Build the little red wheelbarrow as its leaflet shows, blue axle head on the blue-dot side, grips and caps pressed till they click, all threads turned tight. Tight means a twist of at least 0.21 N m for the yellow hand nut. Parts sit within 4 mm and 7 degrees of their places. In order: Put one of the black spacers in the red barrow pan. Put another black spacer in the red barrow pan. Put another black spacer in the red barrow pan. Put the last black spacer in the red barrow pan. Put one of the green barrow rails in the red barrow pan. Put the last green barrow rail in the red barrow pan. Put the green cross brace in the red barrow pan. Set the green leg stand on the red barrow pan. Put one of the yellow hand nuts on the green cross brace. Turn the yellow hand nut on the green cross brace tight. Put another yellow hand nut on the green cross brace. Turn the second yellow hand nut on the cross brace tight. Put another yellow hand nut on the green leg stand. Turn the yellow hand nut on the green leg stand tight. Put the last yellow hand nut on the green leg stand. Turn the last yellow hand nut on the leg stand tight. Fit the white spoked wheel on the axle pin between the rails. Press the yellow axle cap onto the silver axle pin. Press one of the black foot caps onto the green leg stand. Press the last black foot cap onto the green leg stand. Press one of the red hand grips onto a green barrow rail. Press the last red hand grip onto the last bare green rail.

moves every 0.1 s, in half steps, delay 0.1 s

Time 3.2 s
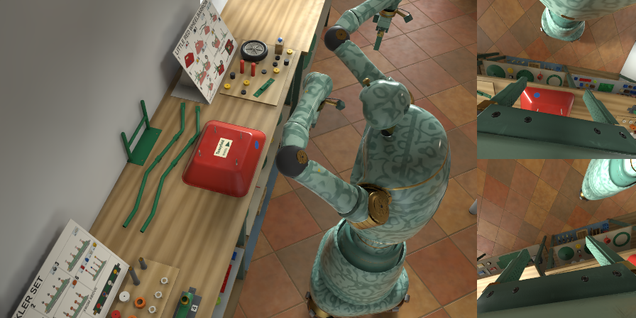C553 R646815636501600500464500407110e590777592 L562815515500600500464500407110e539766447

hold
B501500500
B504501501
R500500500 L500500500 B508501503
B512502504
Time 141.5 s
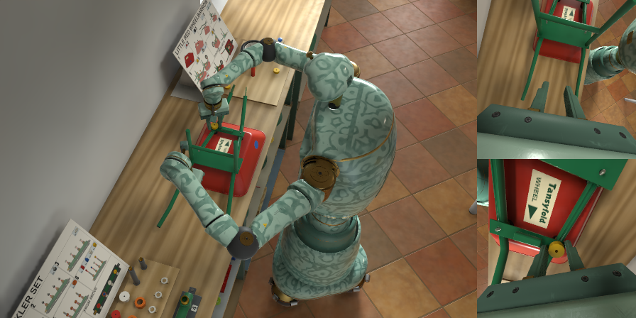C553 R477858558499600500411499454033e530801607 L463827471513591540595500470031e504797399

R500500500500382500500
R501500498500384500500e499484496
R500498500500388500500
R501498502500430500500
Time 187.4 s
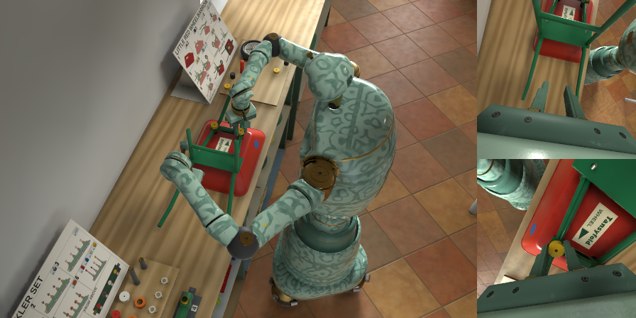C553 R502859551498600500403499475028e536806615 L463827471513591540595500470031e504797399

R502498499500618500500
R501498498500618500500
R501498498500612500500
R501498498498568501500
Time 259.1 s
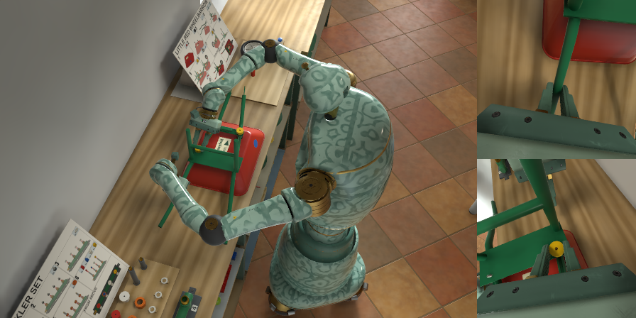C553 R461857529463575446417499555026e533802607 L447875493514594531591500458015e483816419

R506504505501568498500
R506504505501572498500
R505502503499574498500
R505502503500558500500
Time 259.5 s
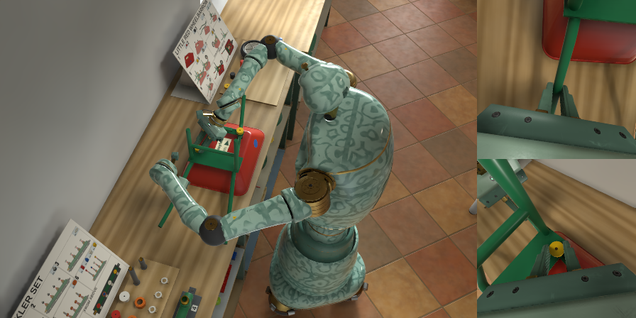C553 R461856529440575471455499590026e531799604 L447875493515594531591500458015e483816419

R507502502500528500500
hold
hold
R506502500499470498510
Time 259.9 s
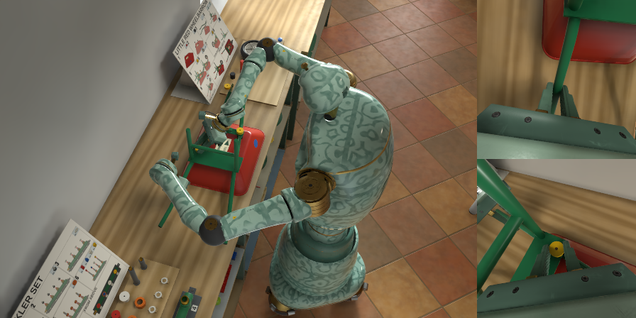C553 R461856529437574479467499594026e530799602 L447875493515594531591500458015e483816419

R508504500499438496507
R508504500499426498500
R502498499498428501500
R501496498498432501500
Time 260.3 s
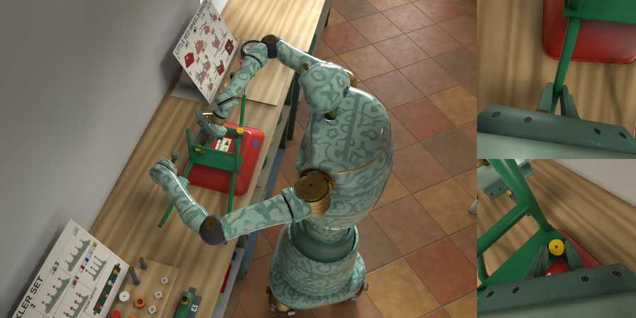C553 R462857529455576453427499568033e534799607 L447875493515594531591500458015e483816419

R499496498498434501500
R501498498499430502500
R503498497499424502500
R503498497498420501500
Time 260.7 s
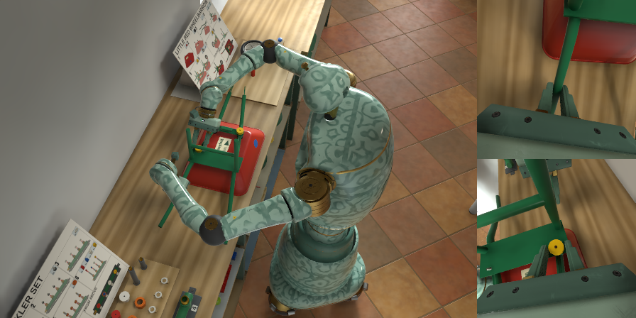C553 R462857529484576437403499524033e531805603 L447875493514594531591500458015e483816419

R503496497498442501500
R503498497499476502467
R500500500502518501500e508488514
R500502500502554499500
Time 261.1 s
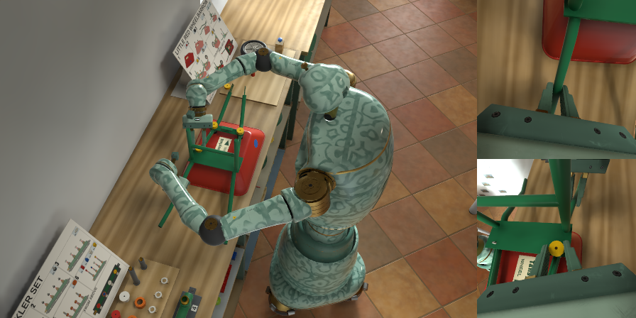C553 R462857529496576435400499505028e527805598 L447875493515594531591500458015e483816419

R501502502502574499500
R501502504502572499500
R501502504500564500500
R503502503500560500500
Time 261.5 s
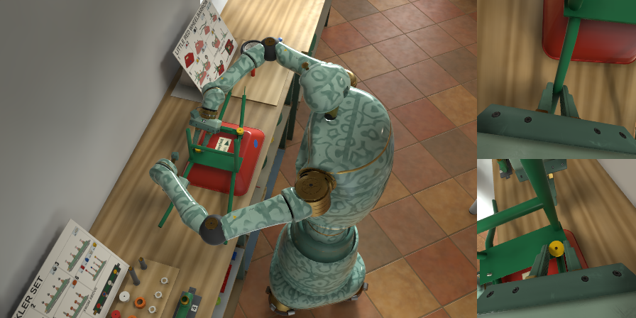C553 R462857529464575445415499553028e533798606 L447875493514594531591500458015e483816420

R503502503500560500500e501464498
R502502501499564498500
R502502499500566500500
R500500500500566500500
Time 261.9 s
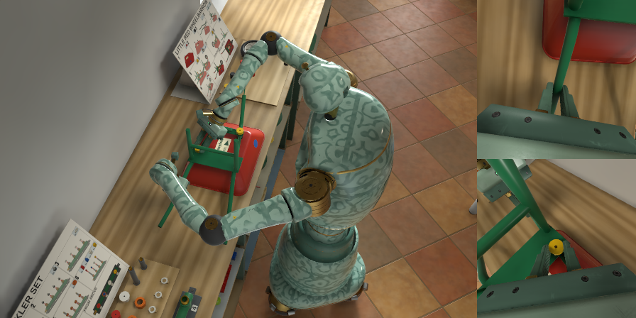C553 R462857529443575467448499586026e532793604 L446875493514594531591500458015e483816419

R500500500498546501500
hold
hold
hold
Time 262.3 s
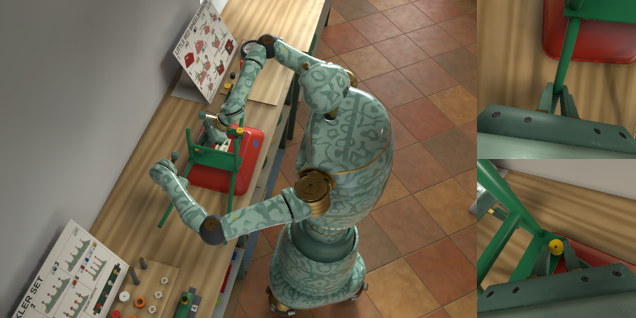C553 R462857529437575478466499594026e530794601 L446875493514594531591500458015e483816419

R501502498499466498510
R501504498499432498507
R501500498498426501500
R502498499498436501500
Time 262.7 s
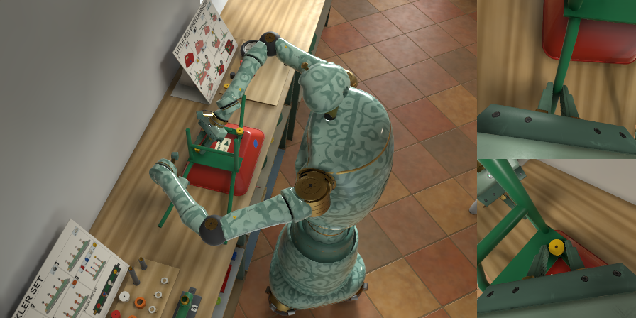C553 R462857529450576458434499575033e533793605 L446875493514594531591500458015e483816419

R502498499498440501500
R499498498498440501500
R501498496499436502500
R503498495499430502500e480552475
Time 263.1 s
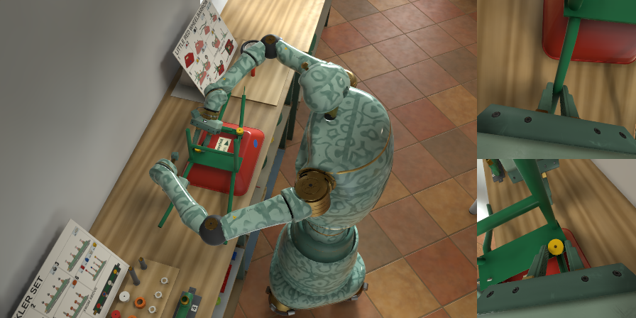C553 R462857529474576441408499540033e532801605 L446875493514594531591500458015e483816419

R504498499500422500500
R504498499498422501500
R503496497498450501500
R503498497501486502467
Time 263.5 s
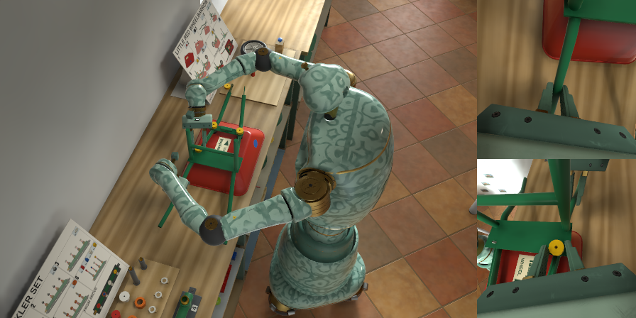C553 R462857529505576435400500492033e525806594 L446875493514594531591500458015e483816419

R502500499501516502500
R502498501500530500500
R502498501500522500500
hold
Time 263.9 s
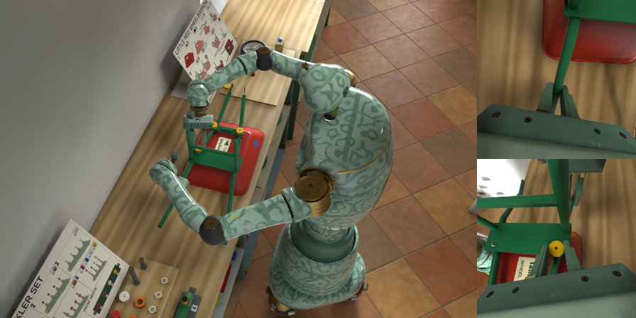C553 R462857529496575434400499505028e527806599 L447875493514594531591500458015e483816419

hold
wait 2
R501500502502534499500e519482528
R501502502504566499500
R501502504502576499500
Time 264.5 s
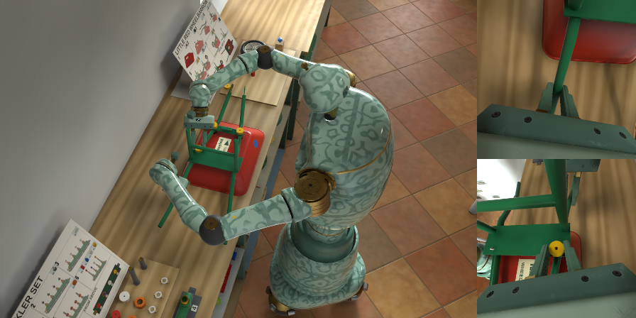C553 R462857529485576437402499522029e531802604 L446875493514594531591500458015e483816420

R501500502499568498500
R502500501499560498500e507450504
R502500499500554500500e501472498
R502500499500558500500e496494495
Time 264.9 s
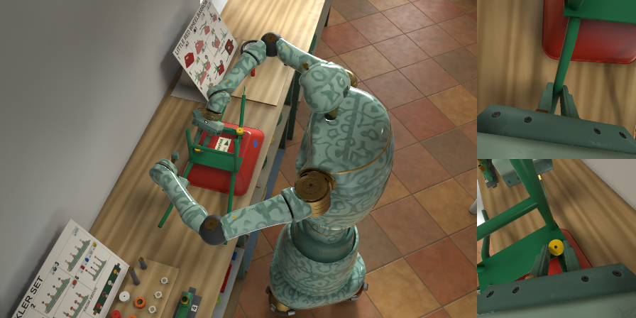C553 R462857529456575451424499565026e533793606 L446875493514594531591500458015e483816419

R502500501499566498500
R501500502499572498500
R500498500498554499500e478494469
hold
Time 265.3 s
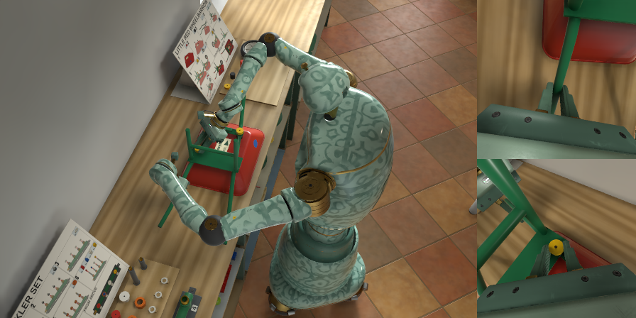C553 R461857529438575475461499592026e530793601 L446875493514594531591500458015e483816419

R502498499498506501500
hold
hold
R500498500498502501510
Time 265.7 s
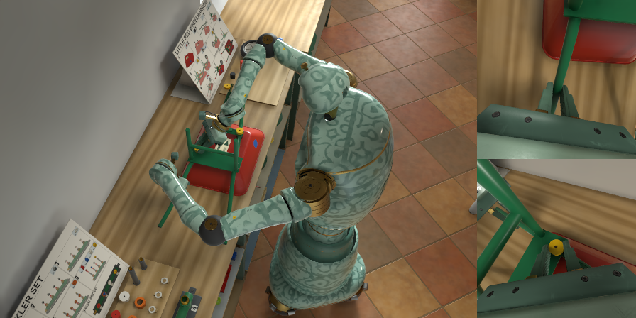C553 R461857529437575478466499594026e529793601 L446875493514594531591500458015e483816419

hold
hold
hold
hold
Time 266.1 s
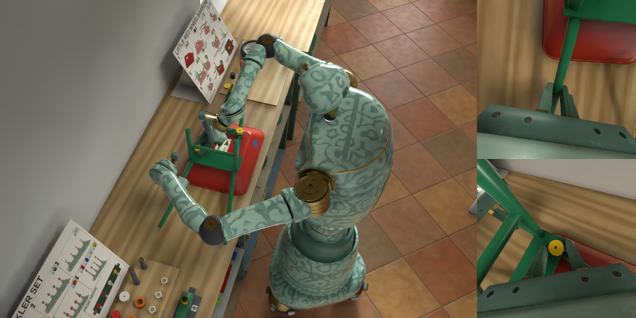C553 R461857529437574478466500594036e529793601 L446875493514594531591500458015e483816419

R502472501
R500434506
R488424537501500498500
R473442577e538466537
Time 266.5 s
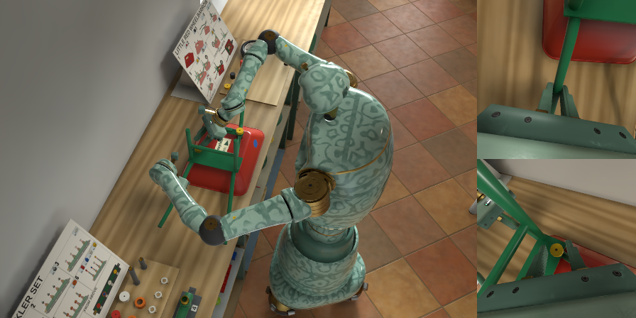C553 R460846532437575478466499594036e532787603 L446875493514594531591500458015e483816419

R463466607501500498500e545482547
R461486616501498498500e540498542
R466496618501498496500
R475498620
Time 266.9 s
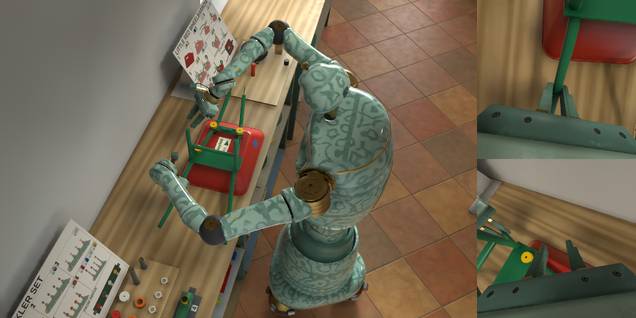C553 R452842557440577478466500594036e541785613 L446875493514594531591500458015e483816419

R489498624501498498500
R498500626503498497500
R510500624503498497500
R522500623501498498500
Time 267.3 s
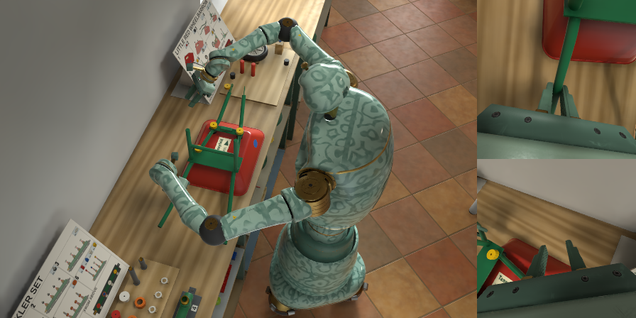C553 R452842584441578479465499594036e551789621 L446875493514594531591500458015e483816419

R532498622501498498500
R541498617503498497500
R550500612503498495500
R559500608e562504526
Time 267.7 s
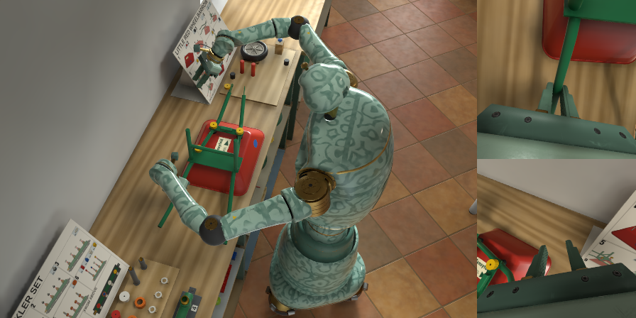C553 R460842609444580479463499593036e563793628 L446875493514594531591500458015e483816419

R572498602501500498500
R583498597501500498500
R585512590503498495500
R586526585503498495500
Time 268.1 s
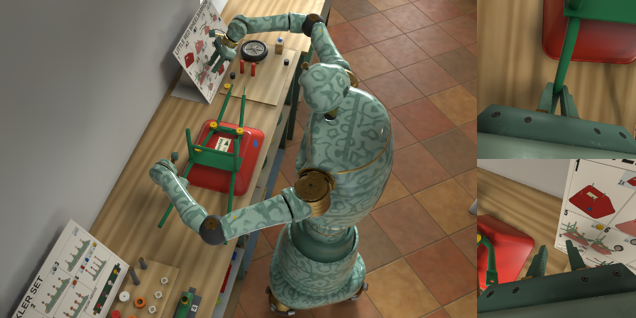C553 R477843631446581479463499593036e579795633 L446875493514594531591500458015e483816419

R569556565501498496500
R548590542501498496500
R525612520
R511618507501500498500
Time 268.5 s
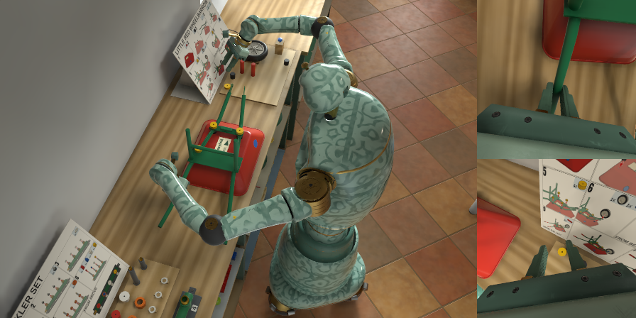C553 R488861641448583479462499592036e585801634 L446875493514594531591500458015e483816419

R502604499e476526497
R502580499502500499500
R500546500
R502518499
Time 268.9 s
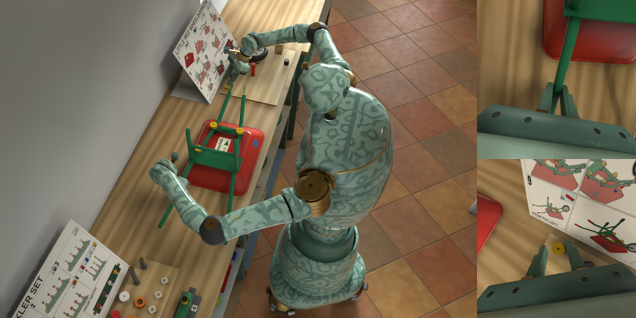C553 R488879641449584480461499592036e581806634 L446875493514594531591500458015e483816419

hold
hold
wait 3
R499498498
hold
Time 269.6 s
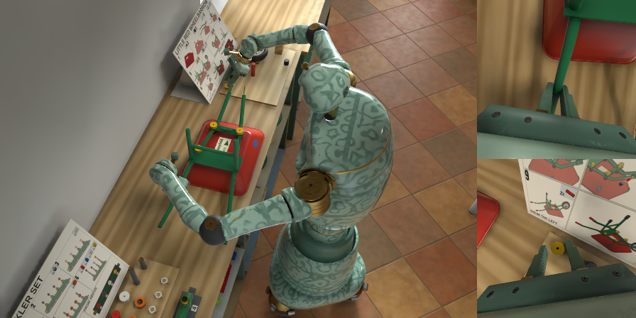C553 R488879641449584480461499592036e581806634 L446875493514594531591500458015e483816419

hold
hold
R502512499
R502526499
R501528502
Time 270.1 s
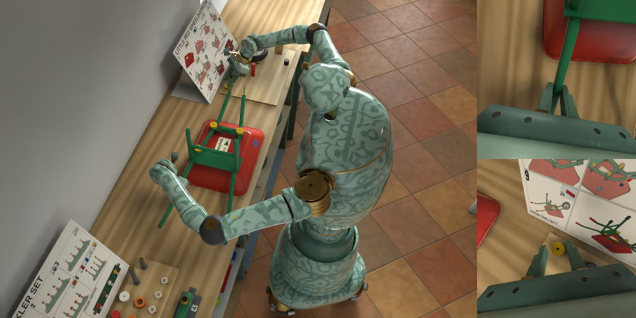C553 R488881641449584480461499592036e580807634 L446875493514594531591500458015e483816419

R501522502
R502512499
R502504499500500500464
hold
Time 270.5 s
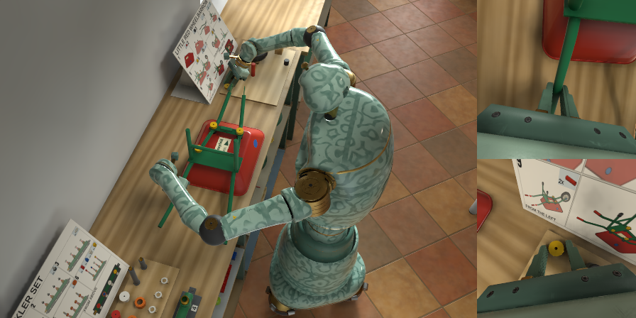C553 R488885641449584480461499592035e579809633 L446875493514594531591500458015e483816419

hold
hold
R502492499
R502456499
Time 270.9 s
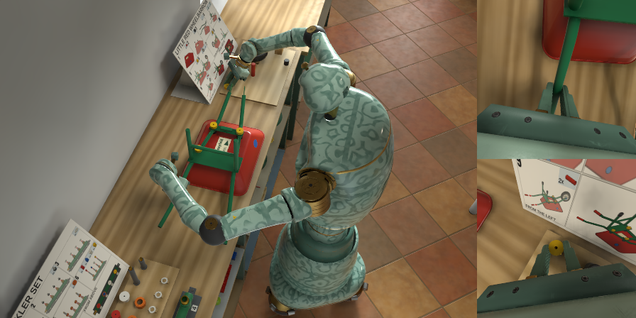C553 R488884641449584480461499592026e579809633 L446875493514594531591500458015e483816419

R502414499502498499500
R502384499503490497500
R501372496503482495500
R497372484507470494500
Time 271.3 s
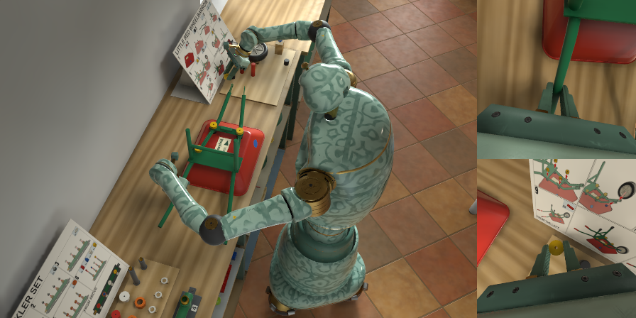C553 R488862641452585478455498590026e583801634 L446875493514594531591500458015e483816419

R488382468508462491500e471450492
R471408436508456491500e444450485
R453442405508454491500
R445472385506454492500
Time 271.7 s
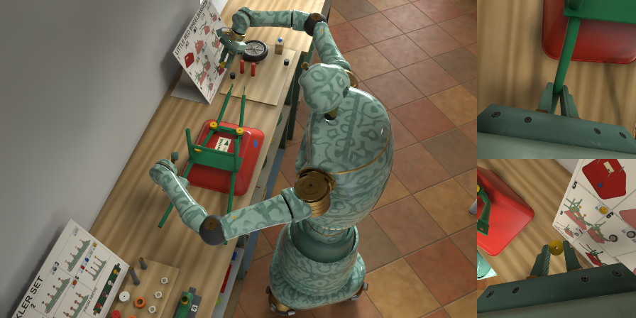C553 R482843628465589471430496572026e573791631 L446875493514594531591500458015e483816419

R447490378505458494500
R457498375503458495500
R468498372501458496500
R480498370499458496500
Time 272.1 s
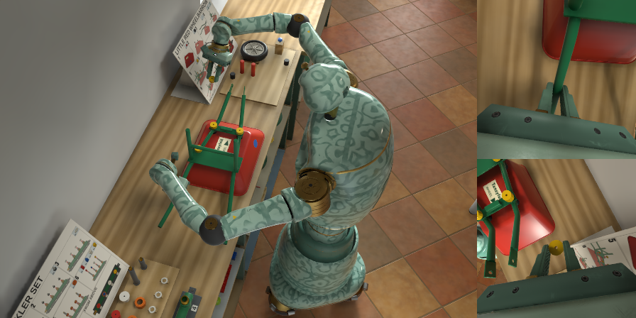C553 R472842601479591465411498546026e556789624 L446875493514594531591500458015e483816419

R490498367498456499500e441492461
R502498366496454499500e447492461
R513498367495454497500e453490460
R524498368495456497500
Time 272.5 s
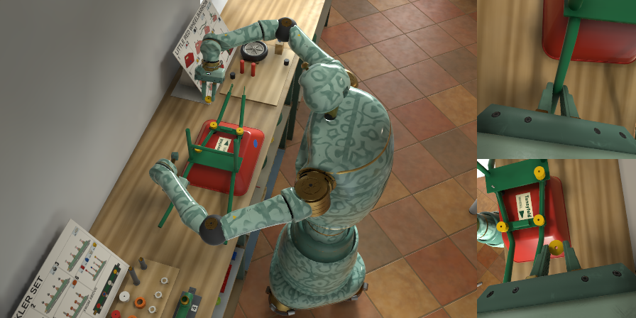C553 R471842573494591459401500514026e544787615 L446875493514594531591500458015e483816419

R532496368493456498500
R544498372491456498500
R554498380489458499500
R567498382489460499500
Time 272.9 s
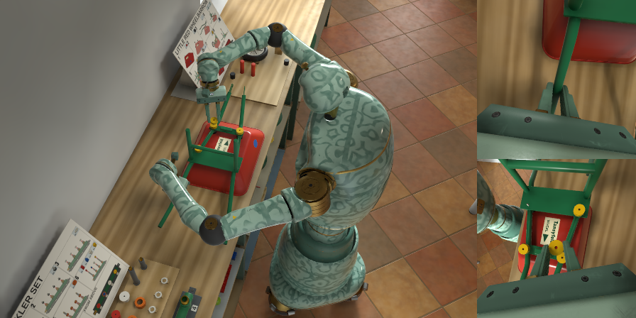C553 R480842545510589455402501482026e536787608 L446875493514594531591500458015e483816420

R575500386489462499500
R577510394489464499500
R572524404487468500500
R548544436491480498500
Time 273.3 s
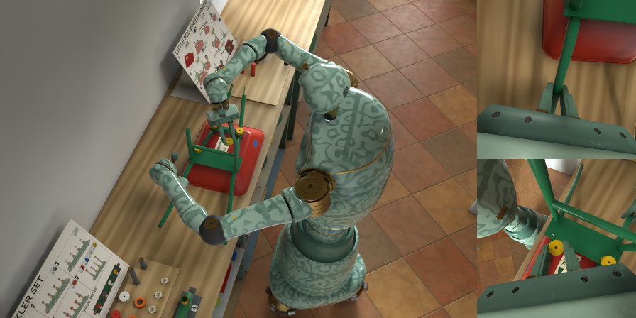C553 R495845521523585453410499456026e530790601 L446875493514594531591500458015e483816420

R521558473496492499500
R505540496
R502514501
hold
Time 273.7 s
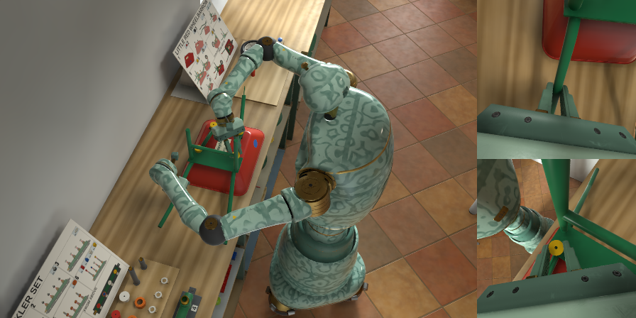C553 R498853518525584452412499453026e529796600 L446875493514594531591500458015e483816419

R500500500
hold
R500508500e496498495
R499516502
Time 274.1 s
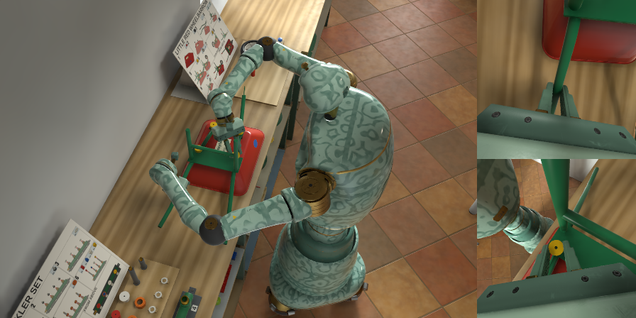C553 R498854518525584452412499453026e529796600 L446875493514594531591500458015e483816419

R499516502
R501514502500506500500
R502508499500540500500
R500506500502578501500
